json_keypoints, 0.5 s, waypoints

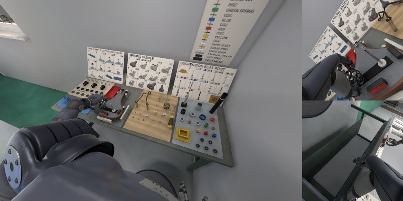R 229 -163 702, 95 -2 -30, -5 98 -22, 96, tips 15 -12 123, 21 106 124, 4 106 125, -13 107 122, -28 104 102. L 321 584 879, 17 23 -96, -95 -21 -21, 57, tips 15 -9 124, 23 -82 125, 6 -82 125, -10 -42 58, -21 -40 53. Head 32 49. Camera 117 41 1447, 56 35 -75, 52 -85 0
{"right": {"points": [114.8, -161.0, 738.1, 232.0, -220.0, 715.0, 226.6, -106.9, 689.8], "thumb": [15.0, -12.1, 123.1], "index": [21.1, 105.7, 124.2], "middle": [4.0, 106.3, 125.3], "ring": [-12.5, 106.7, 121.6], "little": [-28.1, 104.4, 102.2]}, "left": {"points": [301.1, 556.3, 993.7, 284.1, 575.7, 870.3, 357.9, 591.6, 886.9], "thumb": [15.1, -9.4, 124.2], "index": [23.5, -81.6, 125.4], "middle": [5.6, -81.7, 125.4], "ring": [-10.0, -41.8, 58.4], "little": [-21.4, -39.8, 52.8]}, "head": [0.551, 0.849]}

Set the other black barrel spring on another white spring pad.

{"right": {"points": [114.9, -161.5, 737.8, 232.4, -220.1, 714.9, 226.5, -107.1, 689.5], "thumb": [14.9, -12.0, 123.1], "ring": [-12.6, 106.7, 121.6]}, "left": {"points": [300.9, 556.4, 1008.7, 282.4, 575.5, 884.9, 359.4, 592.1, 902.3], "thumb": [14.8, -9.1, 124.2], "index": [23.5, -84.2, 125.3], "middle": [6.6, -84.7, 125.4], "ring": [-9.9, -41.1, 63.9], "little": [-20.7, -39.1, 57.7]}, "head": [0.556, 0.852]}
